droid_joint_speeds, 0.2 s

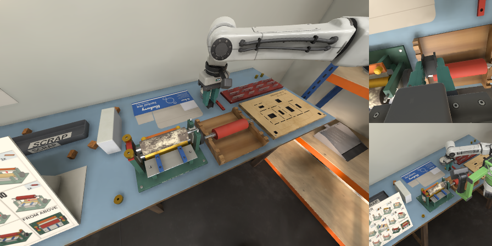R joints 60 97 -93 113 95 -85 56, 827 -98 152, 0 0 -100, -4 -100 0, 24. Torso joints 362. Base. Head -25 50. Camera 512 162 479, 58 -27 -76, -43 -91 0

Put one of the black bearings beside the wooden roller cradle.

[-0.06, -0.25, -0.20, -0.66, -0.24, 0.08, -0.58, 1.00, 0.001, 0.000, 0.000, 0.00, 0.00, 0.00]
